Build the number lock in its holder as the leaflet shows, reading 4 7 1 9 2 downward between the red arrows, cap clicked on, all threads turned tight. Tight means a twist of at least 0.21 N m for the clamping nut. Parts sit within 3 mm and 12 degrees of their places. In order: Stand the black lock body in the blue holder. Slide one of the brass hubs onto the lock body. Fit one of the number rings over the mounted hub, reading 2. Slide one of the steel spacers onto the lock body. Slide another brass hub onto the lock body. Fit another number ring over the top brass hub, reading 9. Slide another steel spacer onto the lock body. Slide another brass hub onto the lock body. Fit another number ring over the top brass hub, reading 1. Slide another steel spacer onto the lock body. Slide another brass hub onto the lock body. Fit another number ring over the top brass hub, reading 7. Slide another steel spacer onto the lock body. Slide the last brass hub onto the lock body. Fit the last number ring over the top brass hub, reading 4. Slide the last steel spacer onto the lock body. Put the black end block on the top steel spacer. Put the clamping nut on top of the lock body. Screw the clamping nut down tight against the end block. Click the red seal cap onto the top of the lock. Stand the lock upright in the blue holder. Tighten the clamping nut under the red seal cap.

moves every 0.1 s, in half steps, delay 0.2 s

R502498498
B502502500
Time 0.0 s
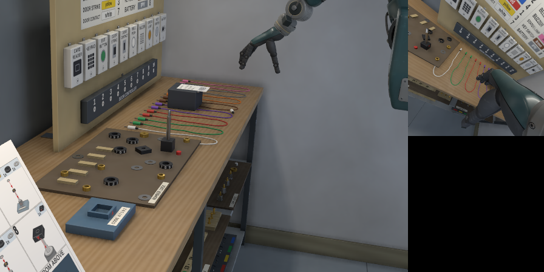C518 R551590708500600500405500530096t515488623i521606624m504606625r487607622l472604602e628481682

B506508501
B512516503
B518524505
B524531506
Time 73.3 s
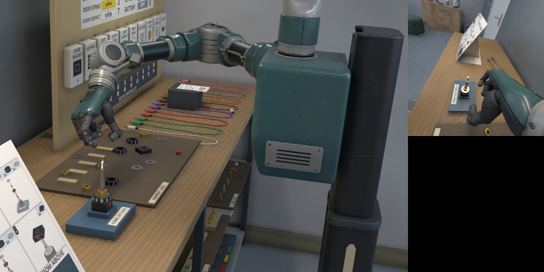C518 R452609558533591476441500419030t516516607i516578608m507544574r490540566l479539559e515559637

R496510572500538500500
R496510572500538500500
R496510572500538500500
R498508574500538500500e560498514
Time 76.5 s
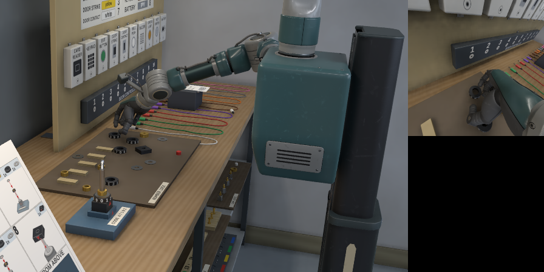C518 R443640672462592486466500594030t516516607i516578608m507544574r490540566l479539559e547564646

hold
hold
R494506502500502500500
R488512508
R486520510
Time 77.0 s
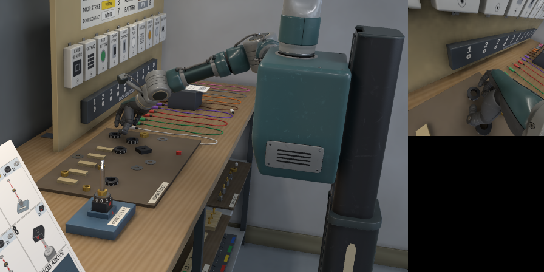C518 R443641673462591487468500595030t516516607i516578608m507544574r490540566l479539559e547565646

R490524508
R496522504
R498512500
R502506498
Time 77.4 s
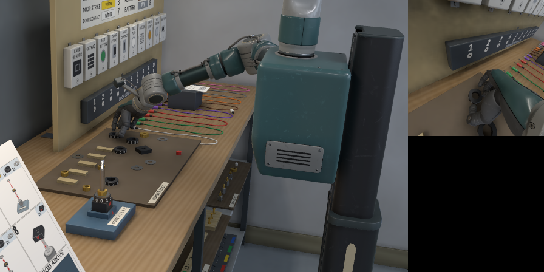C518 R440645676462591487469501595030t516516607i516578608m507544574r490540566l479539559e542567646

hold
hold
hold
Rt500505499i500494500
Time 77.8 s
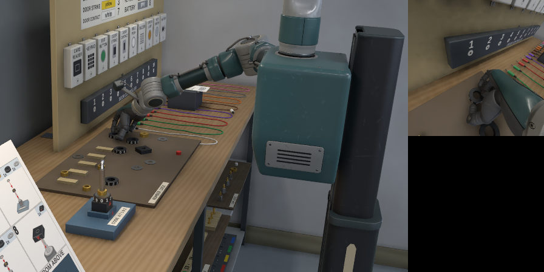C518 R440647676462591487469501595030t516516607i516578608m507544574r490540566l479539559e541567646

Rt501511499i501489500
Rt501512499i501488500
Rt501509500i501491500
Rt499498500i500499499
Rt500500498i501496497m500500498r500500498l500501498
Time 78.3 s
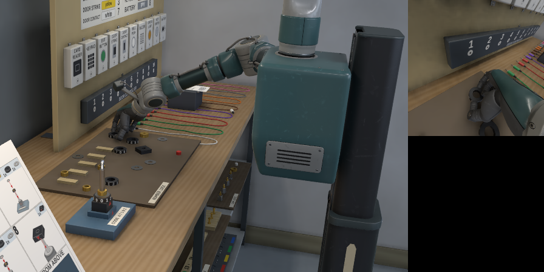C518 R440647676462591487469500595020t517523607i517571608m507544574r490540566l479539559e541567646

Rt500503498i501494497m500500497r500500497l501500497
Ri501495498m500500497l501500497
R502490496t500506499i501493499m500500497r500500497l501500498
R500478496t500505499i501494499m500500497r500500497l500500498
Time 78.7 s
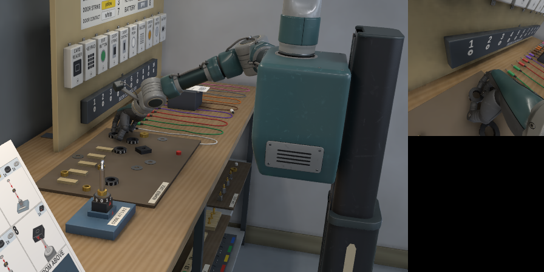C518 R440647676462591487469500595020t517522606i517570607m507544571r490540563l479539556e541567646

R502460488502496502500t500503499i501496499m500500497l500500498
R505444470502492500500t500502499m500500497r500500497l500501498
R506438444500484500500r499501498
R507442418500478500500i500496499
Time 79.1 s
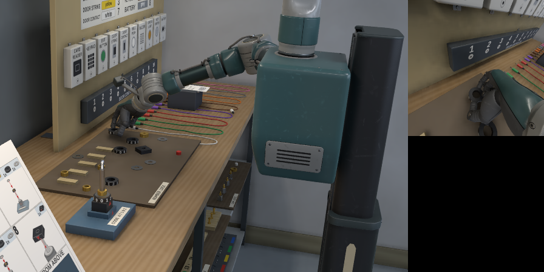C518 R440642674462591487467500594020t517522607i517570608m507544568r491540560l479539554e543566646

R509450402500474500500t500503499i500495499r499501499l500501500
R511452396500472500500m500501499r500501499l500501499
R511452396500470500500t500504499i501494498m500501498r500501498
R509454396500470500500t500505498i501493497m500501498l500501499
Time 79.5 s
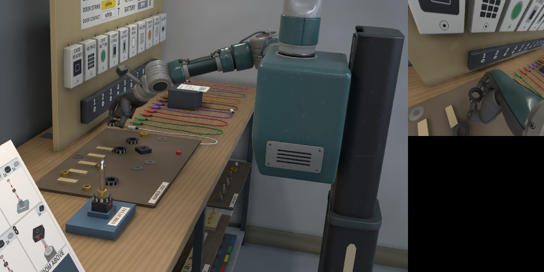C518 R442630658464591481453500588020t517522607i517570608m507544566r490541559l479541553e550563647

R509456396500470500500m500500498r500501498l500501499
R509460394500470500500
R511464392500470500500l500500499e502490502
R510468390500470500500m500500499e494490502
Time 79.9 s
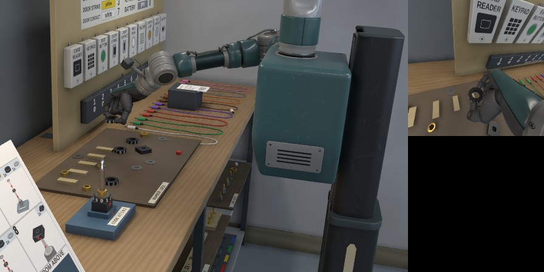C518 R443621636469592474435499576020t517522607i517570608m507545564r490542557l478542552e555562647

R509470390500472500500t500504498i501494498e490494502
R511476390500472500500e484498501
R511478390498472500500e478494499
R512482388498470500500t500505498
